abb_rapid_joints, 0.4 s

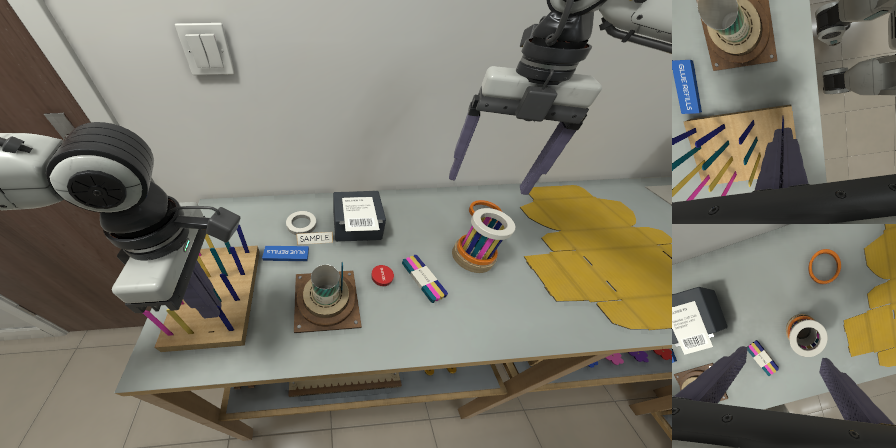R joints 113 51 -100 85 -76 99 -119, 501 -319 1047, 0 0 -100, -45 -89 0, 108. L joints 108 46 -106 124 99 -81 -16, 363 169 935, 0 0 -100, -100 3 0, 1. Torso joints 350. Base. Camera 150 -8 1321, 69 -7 -72, -11 -99 0
T_ROB_R: MoveAbsJ [113.0,50.7,-100.2,85.1,-76.2,99.2,-119.0], vmax, fine, tool0;
T_ROB_R: g_MoveTo 107.6;
T_ROB_L: MoveAbsJ [107.8,46.0,-106.2,124.0,98.5,-80.5,-15.9], vmax, fine, tool0;
T_ROB_L: g_MoveTo 1.0;
Set_torso [350.4];
Set_base [0.0,0.0,0.0];

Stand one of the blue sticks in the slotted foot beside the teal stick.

T_ROB_R: MoveAbsJ [113.0,50.8,-100.2,85.1,-76.3,99.1,-119.0], vmax, fine, tool0;
T_ROB_L: MoveAbsJ [112.1,46.1,-103.3,122.8,104.4,-84.3,-15.5], vmax, fine, tool0;
T_ROB_L: g_MoveTo 0.0;
Set_base [-0.2,0.0,0.0];
